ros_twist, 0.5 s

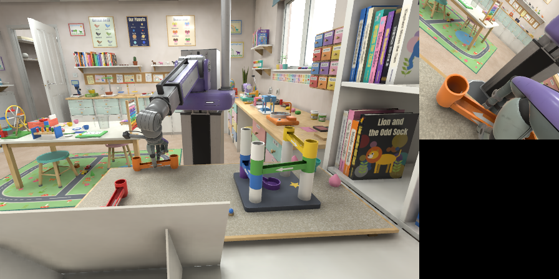R 484 -60 59, 0 0 -100, -96 -26 0, 19, tips 15 30 121, 24 63 123, 6 64 122, -8 30 73, -16 31 64. Base. Camera 1247 318 415, -94 -18 -30, -18 98 -2

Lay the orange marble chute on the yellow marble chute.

twist: {linear: {x: 0.020, y: 0.022, z: 0.089}, angular: {x: 0.00, y: 0.00, z: 0.45}}
gripper: {position: 0.004}
thumb: {thumb_x: -0.001, thumb_y: -0.015, thumb_z: 0.010}
index: {index_x: 0.001, index_y: 0.008, index_z: 0.004}
middle: {middle_x: 0.001, middle_y: 0.007, middle_z: 0.005}
ring: {ring_x: 0.001, ring_y: -0.003, ring_z: -0.010}
little: {little_x: 0.000, little_y: -0.002, little_z: -0.007}
cmd_vel: {linear: {x: 0.000, y: 0.000}, angular: {z: 0.000}}
